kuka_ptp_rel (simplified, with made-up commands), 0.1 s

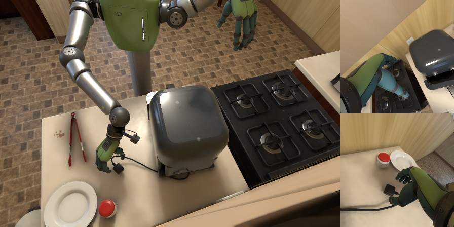R joints 86 -4 -96 46 51 -74 100, 745 31 83, 15 15 -98, 79 -61 3, 57, tips 15 11 125, 21 83 126, 4 83 126, -12 83 122, -27 85 109. L joints 9 126 29 102 108 -89 48, 403 402 492, 0 0 -100, -90 -43 0, 96, tips 15 12 123, 21 -106 124, 4 -106 125, -13 -107 122, -28 -104 102. Camera 954 230 876, -52 1 -86, -8 100 6

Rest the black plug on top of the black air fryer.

R: PTP_REL {A1 -1.05, A2 -1.13, A3 -0.13, A4 -2.29, A5 -0.49, A6 1.23, A7 -0.37}
R: GRIP(48.3)
R: SET_thumb({thumb_x 0.0, thumb_y 0.9, thumb_z 0.0})
R: SET_index({index_x 0.0, index_y -1.9, index_z 0.0})
R: SET_middle({middle_x 0.0, middle_y -2.1, middle_z 0.0})
R: SET_ring({ring_x 0.0, ring_y -1.1, ring_z 0.0})
R: SET_little({little_x 0.9, little_y -1.6, little_z -0.1})
